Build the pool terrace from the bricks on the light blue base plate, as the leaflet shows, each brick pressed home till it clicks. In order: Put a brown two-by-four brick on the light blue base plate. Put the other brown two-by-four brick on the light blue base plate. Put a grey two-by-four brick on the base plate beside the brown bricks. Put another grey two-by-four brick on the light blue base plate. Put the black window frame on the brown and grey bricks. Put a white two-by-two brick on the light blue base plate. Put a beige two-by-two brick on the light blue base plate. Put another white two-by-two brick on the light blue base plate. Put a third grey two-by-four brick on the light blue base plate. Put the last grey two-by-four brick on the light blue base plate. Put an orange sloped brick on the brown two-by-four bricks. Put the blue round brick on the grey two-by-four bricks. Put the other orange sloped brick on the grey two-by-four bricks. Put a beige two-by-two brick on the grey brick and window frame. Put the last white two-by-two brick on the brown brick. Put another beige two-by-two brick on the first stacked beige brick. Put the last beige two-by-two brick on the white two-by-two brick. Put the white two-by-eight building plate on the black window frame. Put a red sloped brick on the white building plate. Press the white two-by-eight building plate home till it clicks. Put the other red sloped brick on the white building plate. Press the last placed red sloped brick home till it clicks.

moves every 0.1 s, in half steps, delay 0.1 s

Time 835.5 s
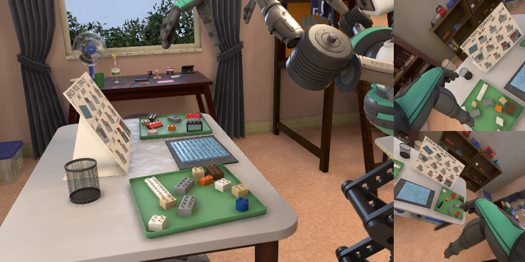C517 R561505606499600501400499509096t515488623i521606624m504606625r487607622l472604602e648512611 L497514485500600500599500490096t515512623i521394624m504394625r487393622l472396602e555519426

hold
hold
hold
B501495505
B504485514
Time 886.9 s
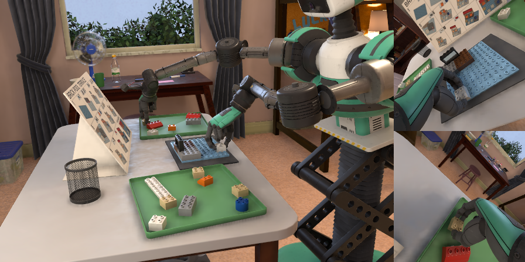C517 R441605636500600501468500595025t516527624i524568625m506568625r490540563l479539556e531536625 L516603547498600503597502524025t515473624i523433625m506433624r490457556l478458551e559552467

Rr500500497l500500498 L501516498t503473490i499515496m500513495
L501506498t502477493i499512497m500511497
Rr500501497l500500498 L501504498t502481494i499510497m500509497
Lt501483496i499509498m499509498
Rr500501498l500501498 Lt501485496i499508498m500508498
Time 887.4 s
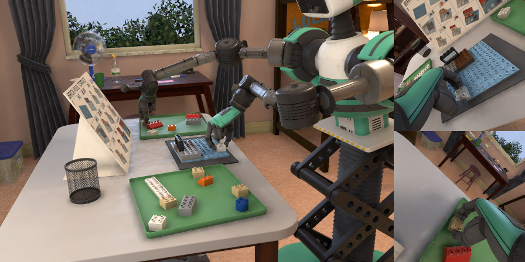C517 R440606636500600500468500595025t515527624i524567625m506568625r490540559l479539553e531536625 L516603547499600503597501525026t516473624i523432625m506432625r490457556l478458551e559552467

Lt501482495i499510498m500509497
Lt501480494i499511497m500510496
R501490498r500501499l500501499 L500504500t501490498i500506499m500505499
R501474498 L500500500t500501500i499500500m499500500
R511454483500486500500 L502498501i500499500m500499500
R527444458498464499500r499501499l500501499 Lt500501500i500498500m500498500
